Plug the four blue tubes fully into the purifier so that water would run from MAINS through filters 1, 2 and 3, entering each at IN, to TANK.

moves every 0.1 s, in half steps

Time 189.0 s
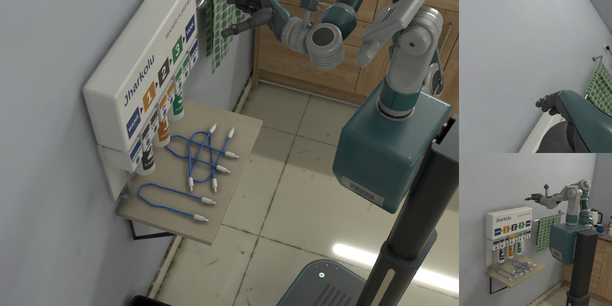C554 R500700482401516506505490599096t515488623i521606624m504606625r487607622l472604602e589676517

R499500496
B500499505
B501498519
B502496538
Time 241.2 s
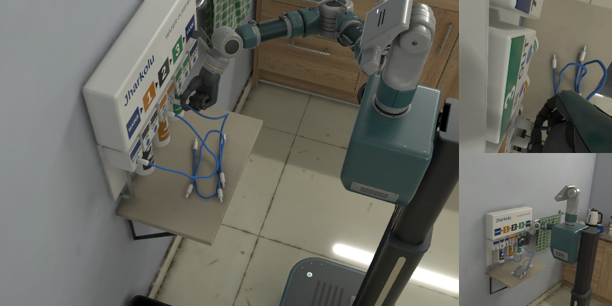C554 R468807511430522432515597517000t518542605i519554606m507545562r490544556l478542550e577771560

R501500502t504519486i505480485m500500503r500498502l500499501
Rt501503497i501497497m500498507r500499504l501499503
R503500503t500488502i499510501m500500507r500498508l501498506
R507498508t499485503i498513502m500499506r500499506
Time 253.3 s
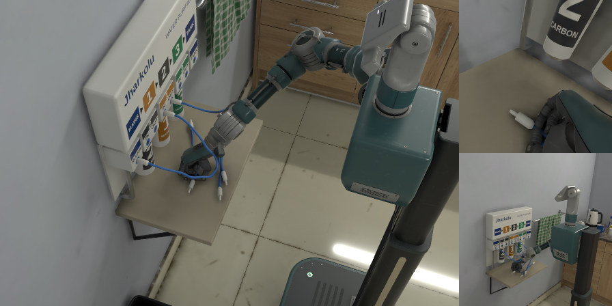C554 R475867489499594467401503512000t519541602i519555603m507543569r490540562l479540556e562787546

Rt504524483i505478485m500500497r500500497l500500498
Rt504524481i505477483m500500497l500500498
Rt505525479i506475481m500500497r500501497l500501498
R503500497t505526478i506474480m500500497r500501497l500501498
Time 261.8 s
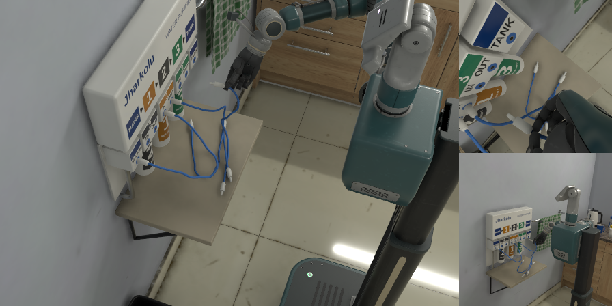C554 R498805524451532419486589544000t518536606i519550608m507546561r490544554l478542549e607758564

R445506471454532479500t503521487i505479483
R445510483469522487500t502518490i504482487e447526497
R446514500483512493500t502517491i504483488
R454512508t502517490i504484487
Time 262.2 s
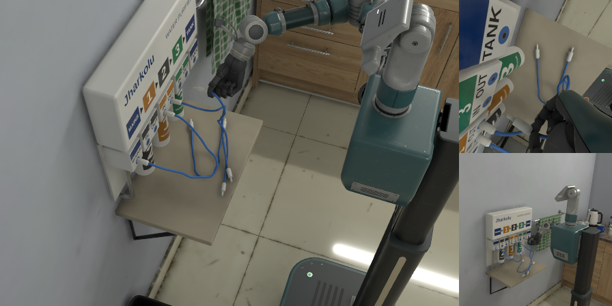C554 R487806521441519422501597523000t517536606i519550608m507545562r490544555l477542550e596764564

R467512508r500499500
R485504505
R496500499
hold
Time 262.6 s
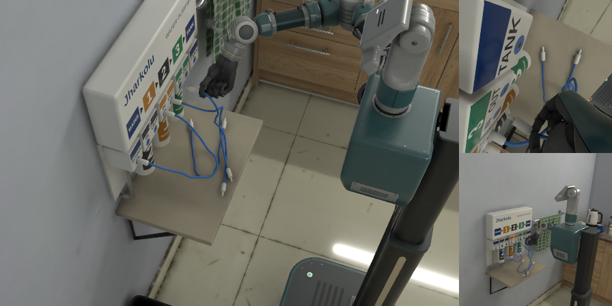C554 R481808523440518422502598521000t517536606i519550608m507545562r490543555l477542550e592766563

R501498498500502500500
hold
hold
R498500499504498505500
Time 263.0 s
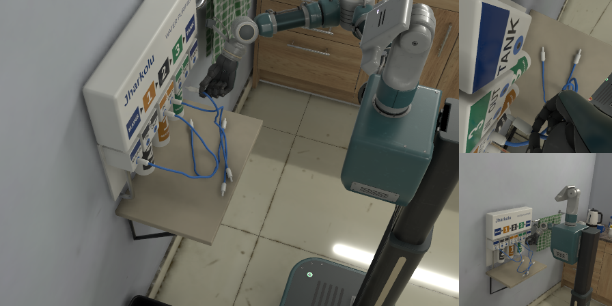C554 R481808523440518422502598521000t517536606i519550608m507545562r490543555l477542550e592766563

R494500502505494509500
R491500505505494509500
R490498503505494509500
R494498500
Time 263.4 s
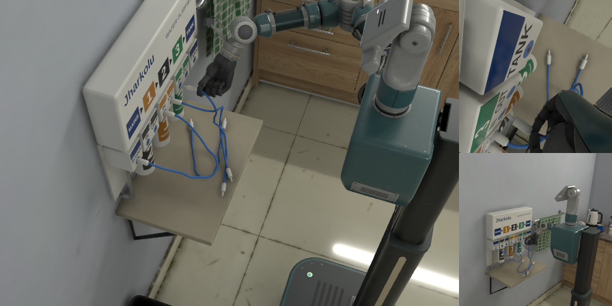C554 R480808524441517421496597524000t517536606i519550608m507545562r490543555l477542550e591767563

hold
hold
hold
hold
R499498498501500502500
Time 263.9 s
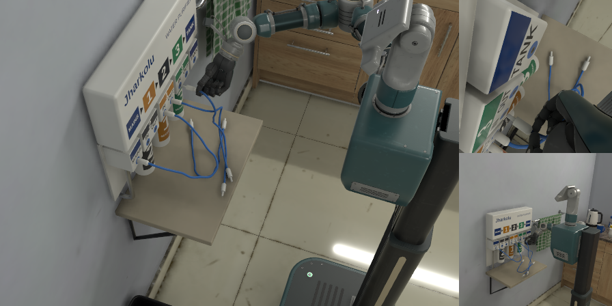C554 R479808524442517420494597524000t517536606i519550608m507545562r490543555l477542550e591768563

R498498499
R496498499
R495498497
R493498498
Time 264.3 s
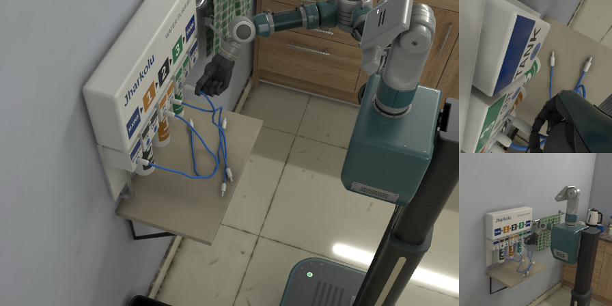C554 R478808525442516420494597525000t517536606i519550608m507545562r490543555l477542550e590768563

R492498500
R489498503500502500500
R485496505501506502500
R479494506499508502500t503520487i505481484
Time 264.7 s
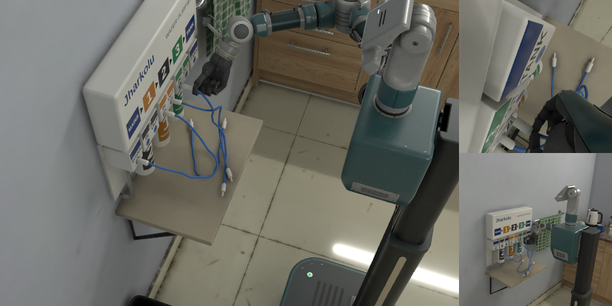C554 R476808526441516421494597525000t517536606i519550608m507545562r490543555l477542550e589768562

R473494508499508502500t503523485i505479481
R470494511t504526482i506477478
R467494516t505528479i507475475
R473492514t505531475i508473471
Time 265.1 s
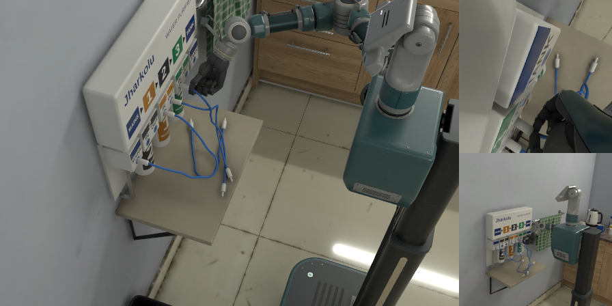C554 R474808526439516423494597524000t517536606i519550608m507545562r490543555l477542550e586770562

R475492514t506531474i508472470
R486494508
R499498504
R504498501
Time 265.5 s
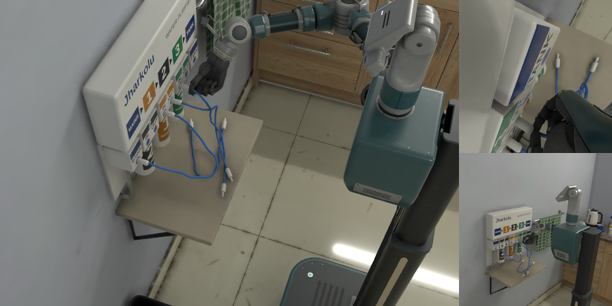C554 R474808526438515423494597524000t517538606i519551608m507545562r490543555l477542550e587769562

R508498500
R506500498
hold
hold
Rt505527478i507473474m500500502r500500501l501499501
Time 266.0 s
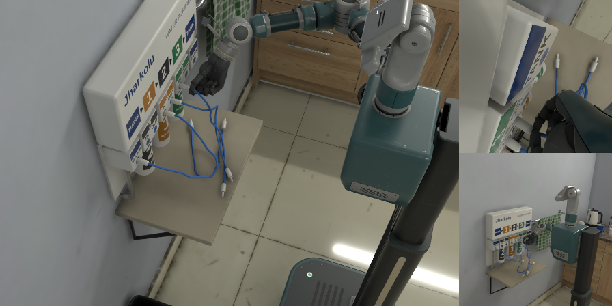C554 R474808526438515423493597524000t517538606i519551608m507545562r490543555l477542550e588769562

R502498499t502515491i503487488m500498504r500500503l500500503
Rt501498499i500507498m500497507r500498508l501497507
R502498501t500491500i498514500m499499510r500498505l501498505
R508498506t500489501i498515500
